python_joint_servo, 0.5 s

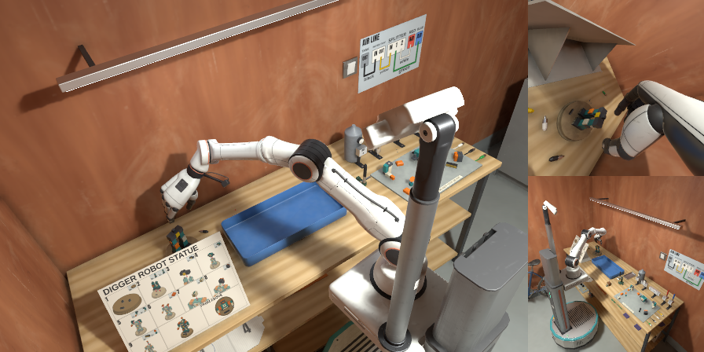R joints -23 48 60 29 60 -128, 751 421 216, 40 11 -91, -24 97 1, 40, tips 21 24 177, 22 109 178, 9 61 105, -14 57 94, -30 55 85. Torso joints 557. Base. Camera -339 650 1251, 66 -37 -65, -58 -81 -12
arm.servo_j([-0.395, 0.839, 1.051, 0.508, 1.047, -2.240])
arm.gripper.move(0.040)
arm.move_thumb(0.021, 0.024, 0.177)
arm.move_index(0.022, 0.109, 0.178)
arm.move_middle(0.009, 0.061, 0.105)
arm.move_ring(-0.014, 0.057, 0.094)
arm.move_little(-0.030, 0.055, 0.085)
torso.move(0.557)
base.move(0.000, 0.000, 0.000)

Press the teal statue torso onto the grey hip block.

arm.servo_j([-0.225, 0.491, 1.519, 0.585, 0.915, -2.198])
arm.gripper.move(0.039)
arm.move_index(0.022, 0.108, 0.178)
arm.move_middle(0.009, 0.062, 0.104)
